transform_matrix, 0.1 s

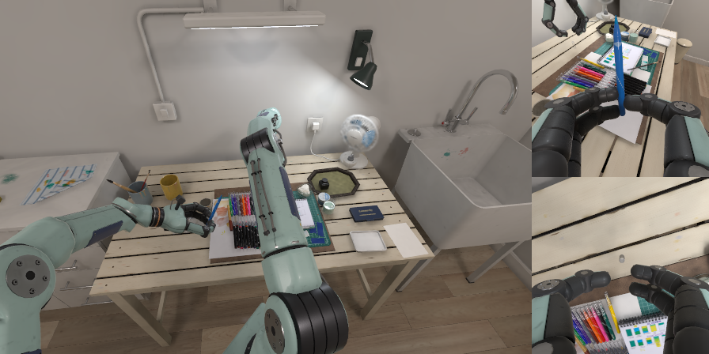R 567 -768 75, 4 -4 -100, -91 -42 -2, 28, tips 0 -26 159, 15 24 160, -15 25 160. L 501 -360 147, -35 -74 -57, -93 33 13, 4, tips 0 15 158, 15 -11 160, -15 -11 159. Camera 22 -66 839, 46 -58 -67, -78 -62 0
right matrix: 0.417 -0.908 0.040 0.567 -0.908 -0.418 -0.039 -0.768 0.052 -0.020 -0.998 0.075; gripper: 0.028; thumb: 0.000 -0.026 0.159; index: 0.015 0.024 0.160; middle: -0.015 0.025 0.160
left matrix: -0.091 -0.934 -0.345 0.501 -0.581 0.331 -0.744 -0.360 0.809 0.133 -0.573 0.147; gripper: 0.004; thumb: 0.000 0.015 0.158; index: 0.015 -0.011 0.160; middle: -0.015 -0.011 0.159

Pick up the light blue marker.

right matrix: 0.417 -0.908 0.034 0.568 -0.908 -0.418 -0.030 -0.776 0.041 -0.019 -0.999 0.072; gripper: 0.029
left matrix: -0.238 -0.907 -0.347 0.506 -0.522 0.421 -0.742 -0.360 0.819 0.005 -0.574 0.148; gripper: 0.000; thumb: 0.000 0.001 0.149; index: 0.015 0.002 0.153; middle: -0.015 0.002 0.153
